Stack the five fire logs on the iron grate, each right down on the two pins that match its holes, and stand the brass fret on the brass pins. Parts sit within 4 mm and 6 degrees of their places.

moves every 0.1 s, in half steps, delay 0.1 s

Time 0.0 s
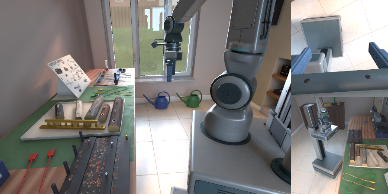C524 R530556430500600500529500596110e568449367

hold
B500500497
B500500489
B500500476
B500500463
B500500451
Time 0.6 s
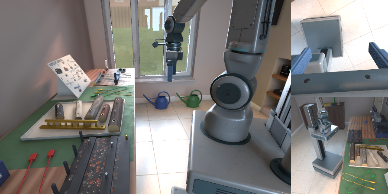C524 R532556431500600500532500595110e568449367

R502500502 B500500442
B500500433
B500500426
B500500420
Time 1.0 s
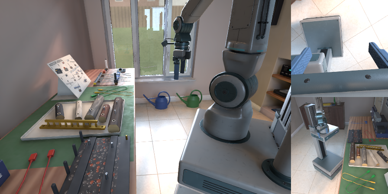C524 R544556438500600500546500589110e570449369

B500500416
B500500414
B500500413
B500500415
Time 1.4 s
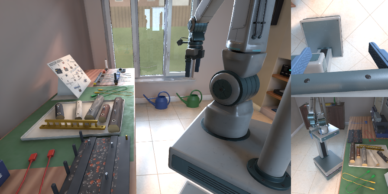C524 R563556445500600500565500576110e573449372

B500500418
B500500424
B500500430
B500500439
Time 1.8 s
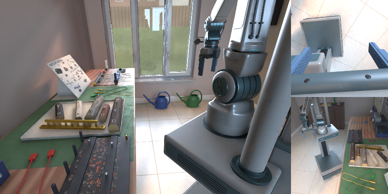C524 R583556447500600500580500560110e576449374

B500500449
B500500460
B500500472
R498500500 B500500484
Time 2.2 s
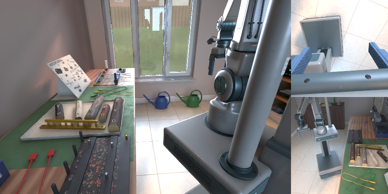C524 R596556446500600500588500547110e578449374

B503500492
B514500490
B530499479
B546499466
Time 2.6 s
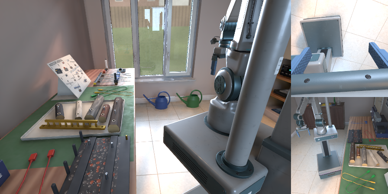C524 R598556446500600500590500544110e578449376

B556498459
B559498458
B556498459
B546498466
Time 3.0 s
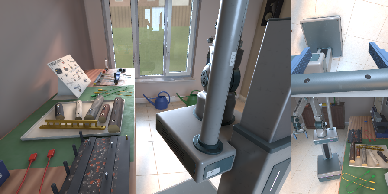C524 R599556463500600500594500534110e572449395

B531499477
B514500491
hold
hold
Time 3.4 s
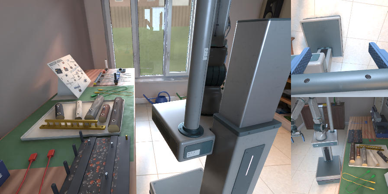C524 R601556475500600500596500527110e569449408

hold
hold
hold
hold
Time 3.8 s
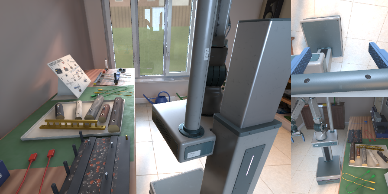C524 R600556474500600500596500528110e569449408

B500500502
B502500508
B504500519
B506500531
B507500541
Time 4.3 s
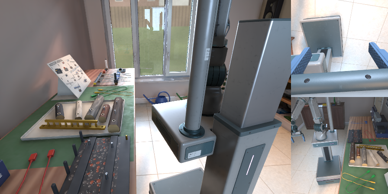C524 R599556476500600500595500530110e568449408

R498500500 B509500550
B511501558
B513501566
B514501572
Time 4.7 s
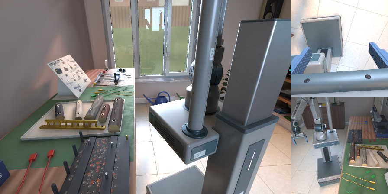C524 R586556482500600500591500542110e565449411

B515501577
B516501583
B517501587
B517501589
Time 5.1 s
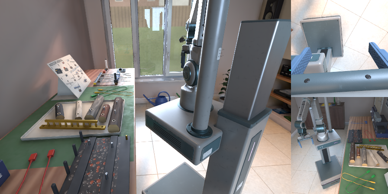C524 R565556489500600500580500560110e558449415

R498500500 B517502589
B517502589
B517502588
B516502584
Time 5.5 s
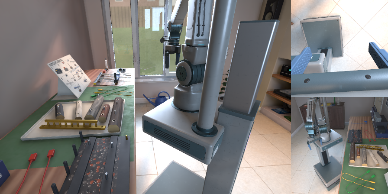C524 R538556491500600500563500578110e550449418

B515501579
B514501573
B513501567
B512501561
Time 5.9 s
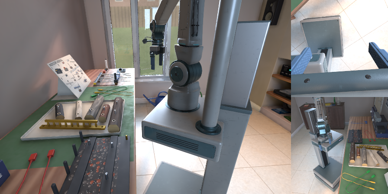C524 R514556487500600500544500590110e542449419

R502500500 B510501552
B508501543
B506501533
B505501523
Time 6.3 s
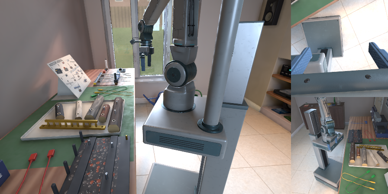C524 R499556482500600500530500595110e537449419

B503501512
R502500502
hold
hold
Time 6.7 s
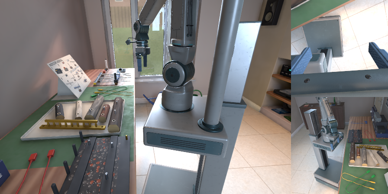C524 R494556480500600500526500597110e535449418

hold
hold
R487498485500502500460 B500500500
R473494465500504500460
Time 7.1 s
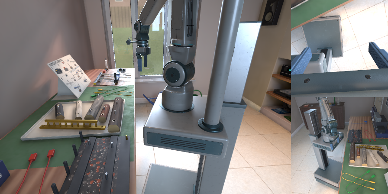C524 R495556480500600500526500597110e535449418

R457490444500514500464
R447488430500524500500
R441486426500534500500
R441486426498538500500
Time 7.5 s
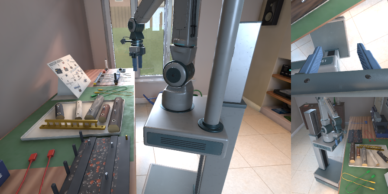C524 R486554469500600500537499593066e538449415

R443488426498540500500
R443488426500540502500
R443488426500540500500
R443486428500540500500
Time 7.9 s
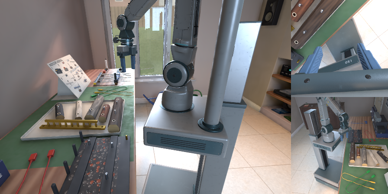C524 R474551454500600501561500579066e539449413

R443488428498542500500
R443488428498542502500
R443488426498542502500
R441486428500540500500
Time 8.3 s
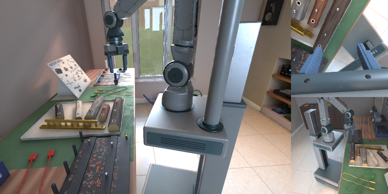C524 R463549439500600500581500559066e536449413

R441486428500540500500
R443486426500540500500
R445488426500540502500
R443488428500540502500
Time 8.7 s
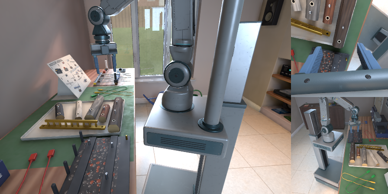C524 R451546425501600500594499535066e530449414

R441488426498538502500
R441488426498532500500
R450488437500520500500
R462490454500510500500
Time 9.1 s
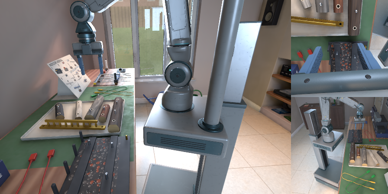C524 R439544410500600500599500511066e521450415

R480494474
hold
R500500500
hold
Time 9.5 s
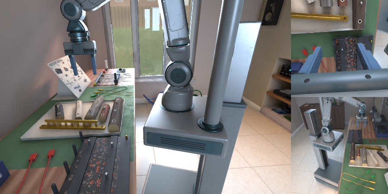C524 R436543405500600500600500509066e516451415

hold
hold
R505516511
R512534521
R523556536500502500500
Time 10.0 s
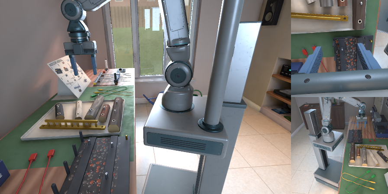C524 R436544406500600500600500509066e516450415

R528570545
R533582551
R535588556
R535592558
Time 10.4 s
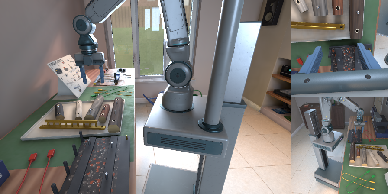C524 R441557414500600500600500508066e515451417

R535592558
R535592558
R535588558
R535586556500502500500
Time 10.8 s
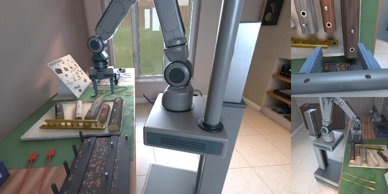C524 R448575426500600500600500508066e509453421

R531580551
R526564541
R517544530
R511524515
